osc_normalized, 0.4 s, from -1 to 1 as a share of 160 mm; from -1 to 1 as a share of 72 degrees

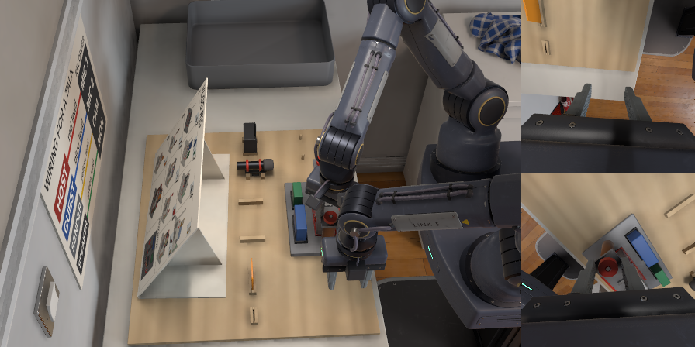R 402 8 135, 0 -1 -100, 84 -54 0, 39. L 399 207 199, 0 0 -100, -100 0 0, 50. Base. Camera 596 826 1263, -3 -64 -77, -100 5 0

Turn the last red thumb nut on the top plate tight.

[0.000, 0.001, 0.000, 0.000, 0.004, 0.717, 0.29, 0.000, 0.000, 0.000, 0.000, 0.000, 0.000, 0.09, 0.000, 0.000, 0.000]
